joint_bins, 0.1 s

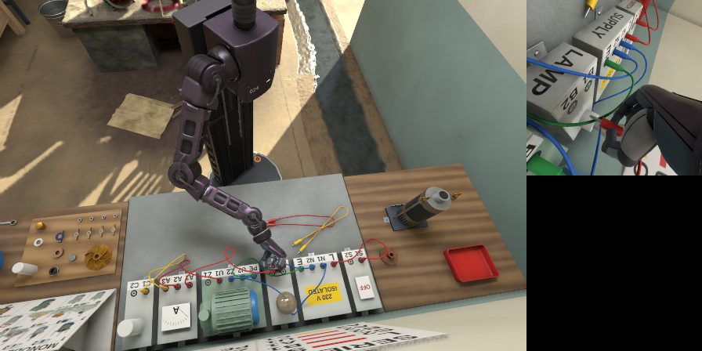R joints 15 43 -37 85 -37 -32 14, 570 -343 114, 60 -71 -36, 76 64 1, 2, tips 14 27 90, 16 45 92, 5 38 52, -9 36 47, -18 35 43. Torso joints 788. Base. Camera 598 -461 1026, -31 33 -89, 68 73 3

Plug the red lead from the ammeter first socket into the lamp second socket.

125 127 129 130 125 127 129 0 128 128 128 128 128 128 128 128 128 128 128 128 128 128 128 128 128 128 128
